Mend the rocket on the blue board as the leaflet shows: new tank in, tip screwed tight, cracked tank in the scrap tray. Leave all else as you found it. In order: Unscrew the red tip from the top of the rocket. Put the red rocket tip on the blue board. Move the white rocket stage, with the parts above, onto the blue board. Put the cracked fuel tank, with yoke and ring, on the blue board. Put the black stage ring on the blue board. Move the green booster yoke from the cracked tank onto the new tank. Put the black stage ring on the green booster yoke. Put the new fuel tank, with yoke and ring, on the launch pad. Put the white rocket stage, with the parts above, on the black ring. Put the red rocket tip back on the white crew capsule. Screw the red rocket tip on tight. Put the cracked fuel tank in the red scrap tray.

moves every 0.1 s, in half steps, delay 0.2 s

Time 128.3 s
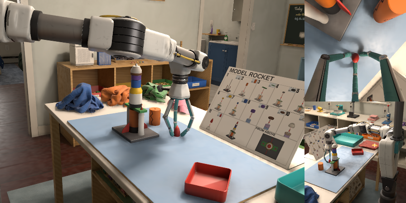C516 R528606520500600500582500557028t500480700i518510700m482510700e480510446

Rt500502500i498499500m502499500
Rt500504499i496498499m504498499
Rt500508498i491495497m509495497
Rt500511496i486492495m514492495
Rm513492495
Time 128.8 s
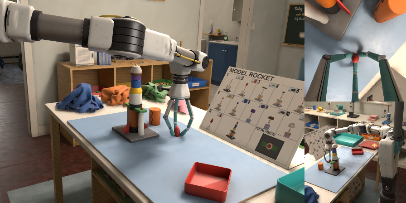C516 R528606520500600500582500557023t500483700i515509700m484509700e480510446

Rt500508497i488493495m512493495
Rt500508497i487492495m513492495
Rt500509497i486492494
hold
hold
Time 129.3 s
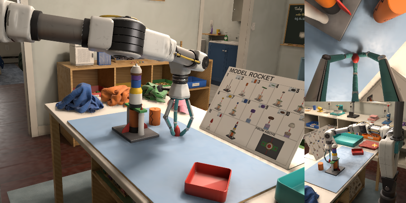C516 R528606520500600500582500557021t500484699i515508699m485509699e480510446

R496476501
R496450501
R496414501500498500500e503456492
R493386498500496500500
R489366500500492500500
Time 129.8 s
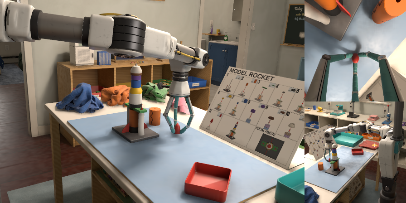C516 R528602520500600500582499557020t500484699i514508699m485509699e481509446

R485358499500492500500
R479356501499488503500
R475356501499486503500
R468358501498482501500
R460360500500478500500
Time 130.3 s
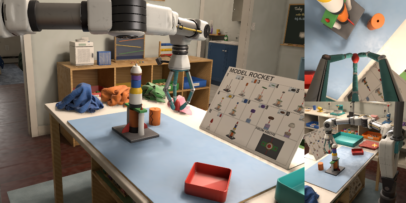C516 R526576520500600501579499561020t500484699i514508699m485508699e481496442

R447364501500476500500i486493495m514493495
R437368503500474500500e492438484
R422378504500476500500
R408388505500476500500
R393402504498474501500
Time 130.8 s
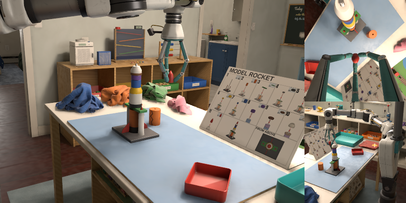C516 R517549520500600501569499573020t500484699i514508699m485509699e480484439

R384414505498472501500
R381432507498470501500
R384450505498470501500
R410478504500474500500
R437500503501482502500
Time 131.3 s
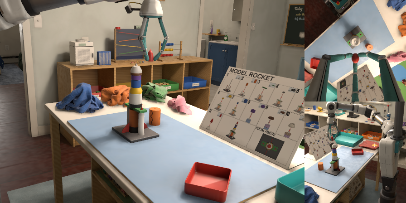C516 R496531522501600501554499584020t500484699i514508699m485509699e478474435

R467508502501490502500
hold
hold
hold
hold
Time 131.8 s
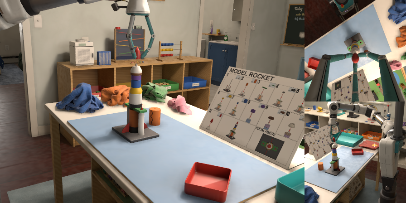C516 R486531522500600501545499589020t500484699i514508699m485509699e478474434

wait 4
R496510500
R493520498e501506497
R493526498
R496522500
R496518501
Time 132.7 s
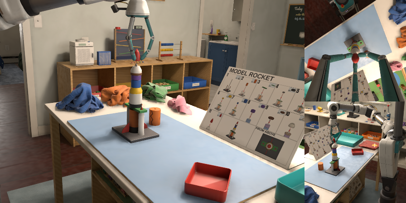C516 R486533522500600501545499589020t500484699i514508699m485509699e478474434

R496514501
R496510501t500509498m515494495
hold
hold
hold
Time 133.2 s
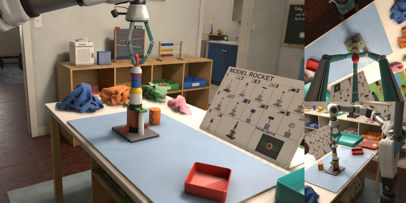C516 R486537522500600501545499589020t500484699i515508699m485509699e478476434

R496502501498530501500t500512496i481491493m519490493
R496502501498562501500m519490492
R496500501498598501500i480491492
R496500501500622500500t500513496i479490492m520488492e497488497
R496500501500638500500t500514495i476489491m522487491
R496500501500646500500t500516495i475488490m523486490
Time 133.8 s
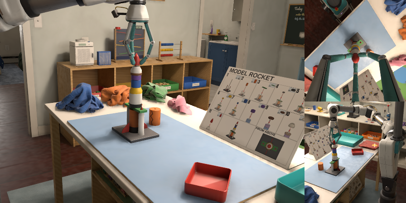C516 R486537522500600501566500575020t500485699i515508699m486510699e478475434

R498500501500648500500t500515495i475489490
R499500503500650500500i476489490e496486495
R499500503500650500500m522487491
R499500503500650500500
R498500501500648500500t500516495i475489490m523487490e495484498
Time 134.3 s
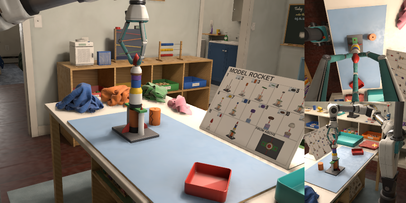C516 R486537522500600501599500488020t500485699i515508699m486509698e478472434

R500500500500648500500
R500500500500648500500
R500500500500648500500
R499500498500648500500e494484496
R499500498500648500500
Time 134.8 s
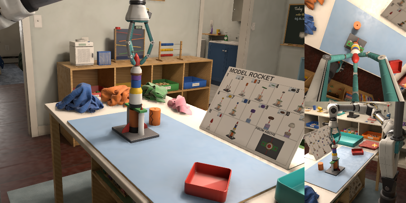C516 R486537523500600500542500409020t500485699i514508699m486509698e476469434

R499500498500650500500
R499500498500650500500e492480497
R499500498500650500500t500515495i476490491m522487491
R497500497500648500500
R497500497500648500500
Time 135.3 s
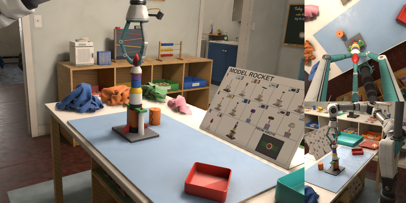C516 R486537523500600500445500417020t500485699i514508699m485509699e475465434

R497500497500648500500e490478497
R497500497500648500500
R497500497500648500500
R497500499500648500500
R496500500501648502500e487474501
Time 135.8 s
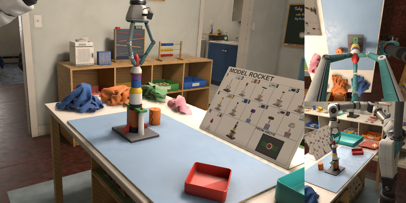C516 R486537522500600500400500503020t500485699i514508699m485509699e473461434

R496500500500650500500t500514495i478490491m523489491
R496500500500646500500
R496500500500634500500
R496500500500612500500t500511497i481491493m518490493
R496500500500576500500t500504499i493497498m506496498
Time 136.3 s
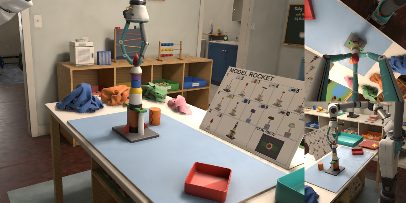C516 R486537522500600500450500586020t500485698i514509699m485510699e470455434

Rt500499500i500501500m499500500
Rt500498500i501501500m499500500
Rt500498500i501501500m498500500
Rt500497500i501501500m498500500
Ri501501500m498501500
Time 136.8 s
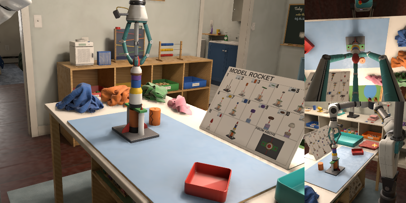C516 R486537522500600500499500600024t500484699i516510699m484511699e469453435

Rm499501500
Rt500498500i501500500
Ri502500500
Rt500498501m499500500
R496498501500494500500t500498501
R496498501500470500500
R498498501500440500500
R498498501500404500500e511520496
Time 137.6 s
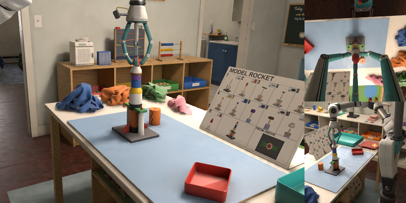C516 R486537522500600500499500600031t500478699i519511699m481512699e469453435

R498498501500378500500
R496498501499362498500
R496498501499356498500
R498498501499354498500
R497498499500352500500e513528495
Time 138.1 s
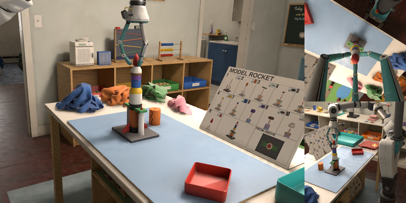C516 R486538522500600500440500580032t500478700i519511699m481512699e471456434

R498498501500352500500
R496496501499352498500
R496496501499352498500
R496498501499352498500e509524496
R496498501500352500500
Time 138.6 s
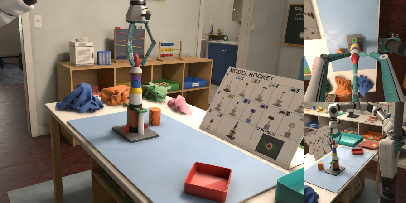C516 R486538522500600501400500492032t500478700i519511699m481512699e473461434

R498498501500352500500
R498498501500350500500
R497498499499350498500e507520497
R496498500499350498500
R496496500499352498500
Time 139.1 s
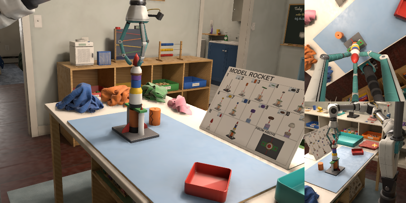C516 R486537522500600500454500411032t500478700i519511699m481512699e475466434

R496498501500352500500
R498498501500352500500e507522497
R498498501500352500500
R496498501500352500500
R496496501500352500500e505516496
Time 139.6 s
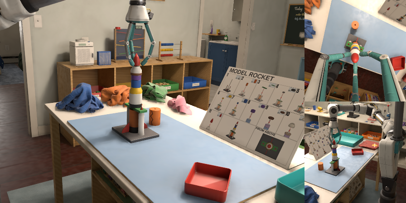C516 R486538522500600500552500414032t500478700i519511699m481512699e477470434

R496498501500352500500
R498498501499352498500
R496498501499350498500
R498498501499350498500e504514499
R496498501500354500500
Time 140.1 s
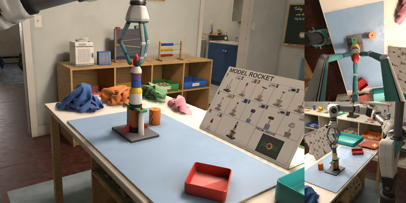C516 R486537522500600500600500499032t500478700i519511699m481512699e478473434

R496496500500368500500
R496496500500388500500t500503500i498499500m501499500
R498498501500424500500t500505500i496498500m503498500
Rt500505500
Rt500504500i496498500m503498500
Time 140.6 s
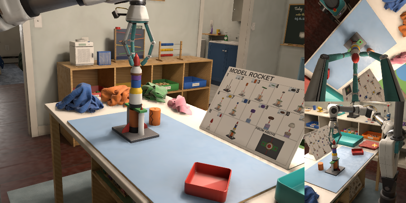C516 R486537522500600501559499581031t500478700i519511699m481511699e478476434

Rt500501500i501500500m503498500
R496498500499500498500t500504499i496497499m504498499
R496498500499506498500t500511496i487492495m511493496
R496498501500532500500t500512495i485491494m512493495
R498498501500562500500t500513495i483490493m515491494
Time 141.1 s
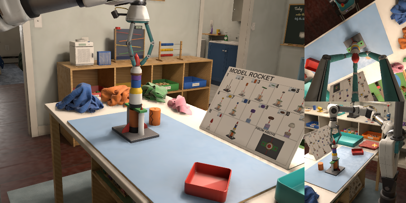C516 R486537522500600501544499590023t500482700i517510700m485509699e479476434

R498496501500598500500t500513496i482489493m516490494e497490499
R496496501500624500500m515490494
R496496501500640500500i482490493
R496498501500648500500e496486495
R498496501500650500500
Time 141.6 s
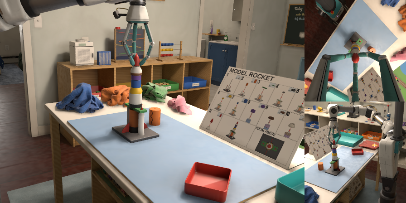C516 R486538522500600500578500562020t500484699i515508699m486508698e478475434

R498496501500652500500
R498498501500652500500t500516494i480489492m517490493e495486493
R498496501502652499500t500514495i482490493m514491494
R497496499500652500500t500516494i480489492m517490493
R498496501500652500500t500518494i478487491m520488492e495484498
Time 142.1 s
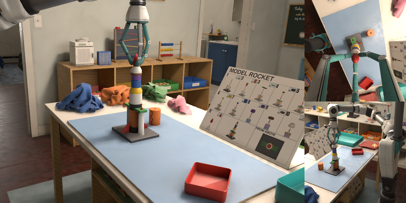C516 R486538522500600500594500466020t500484699i515508699m486508698e477472434

R498496501500652500500t500520493i475486489m522487490
R497496499500652500500
R497498499500652500500e494482496
R497496499500652500500
R497496499500652500500
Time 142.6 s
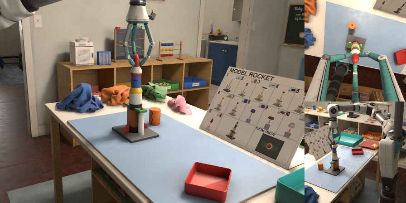C516 R486538522500600500518500402020t500484699i514509699m486508698e476469434

R497496499500652500500e493482498
R497496499500652500500
R497496499500652500500i477485489
R497496499500652500500e491478499
R497496499500652500500
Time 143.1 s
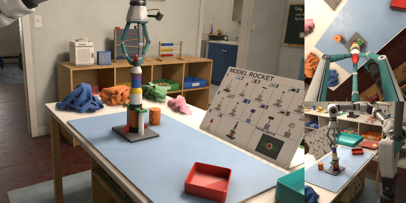C516 R486538523500600501424500435020t500484699i514509699m486508698e475465434

R497496499500652500500
R497496499500652500500e488474502
R497496499500652500500
R496496500500652500500
R496496500501652502500
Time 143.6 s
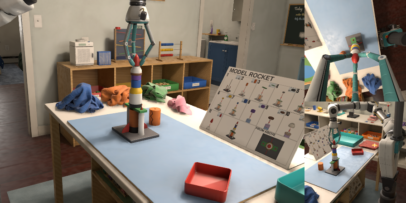C516 R486538522500600500405500532020t500484698i514509699m486508698e473460434

R496496500501648502500e486474503
R496496500500636500500
R496496500500614500500t500514495i482488492m517489493
R496496500500578500500t500505499i494496498m506496498
Rt500499500i501500500m499500500
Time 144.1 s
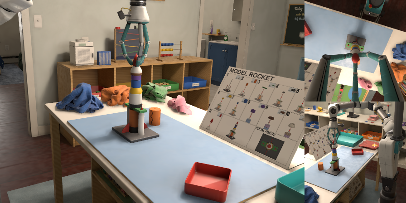C516 R486538522500600500478500597020t500484698i515509699m486508698e470454435

Rt500499500i501501500m499501500
Rt500498500i501501500m498500500
Rt500498500i501501500m498501500
hold
hold
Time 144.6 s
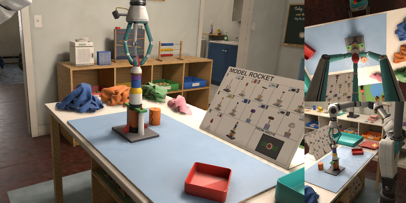C516 R486538522500600501511499599026t500481699i517510699m483510699e469452435

Rt500498500i501501500m499500500
Rm498500500
Rt500498500i501501500
R498498501500494500500i501500500
R498498501500470500500
R498498501499438498500
R496498501499402498500
R496498501499376498500t500499501m500501501
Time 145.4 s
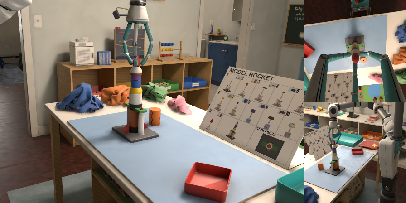C516 R486538522500600500503500600031t500478699i519511699m481511699e469453435

R496498501500360500500e515528494
R498498501500352500500
R498496501500350500500
R496498500499348498500
R496498500499348498500
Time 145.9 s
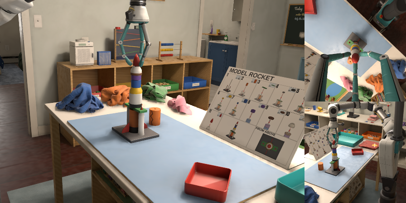C516 R486538522500600501426499567032t500477700i519511699m481512700e472457434

R496498500499348498500e511526496
R496496501500348500500
R498496501500350500500
R498498501500350500500e509524496
R498498501501350497500
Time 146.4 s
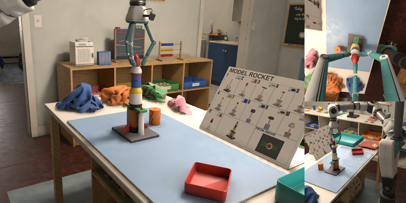C516 R486538522500600500405500470032t500477700i519511699m481512700e474462434

R497498499501348497500
R496498500499348498500
R496498501499348498500e507522497
R496498501500348500500
R496496501500348500500
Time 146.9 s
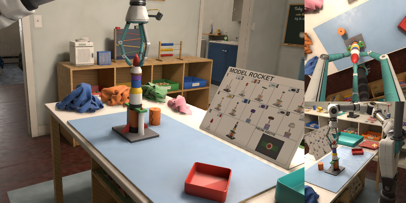C516 R486538522500600501477501403032t500477700i519511699m481512700e476467433

R498498501500348500500e506518500
R498498501499348498500
R496498501499350498500
R496496500499350498500
R496498500500348500500
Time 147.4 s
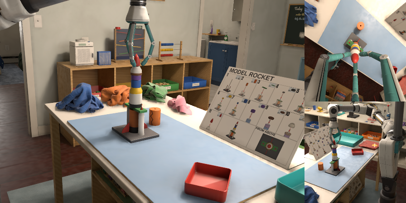C516 R486538522500600501572500431032t500477700i519511699m481512700e477470434

R497498499500348500500e506520498
R498498501500348500500
R498498501499348498500
R496498501499352498500e503512497
R496498501499364498500
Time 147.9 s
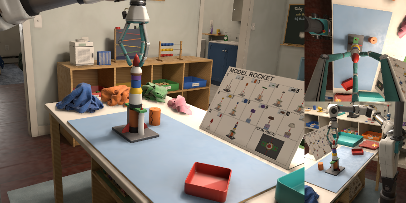C516 R486538522500600501596500527032t500477700i519511699m481512700e478474434

R496498500500386500500t500504500i498499501m503498500
R496498501500422500500t500506500i496498501m505497500
Rt500506500i496498500m505497500
Rt500503499i497498499m503498499
Rt500510496i488493495m512493495
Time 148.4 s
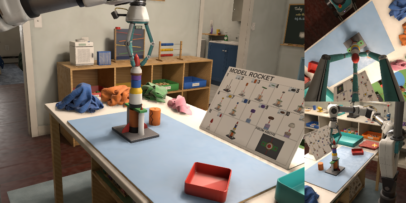C516 R486538522500600501548499588024t500482700i517510700m484510700e479476434

Rt500517493i479487491m521488491
R496496500500506500500t500521492i474485488m526486488
R496496500500532500500i475485489m525486489
R496494501500564500500t500519493
R496494501500598500500i475484489e497490499
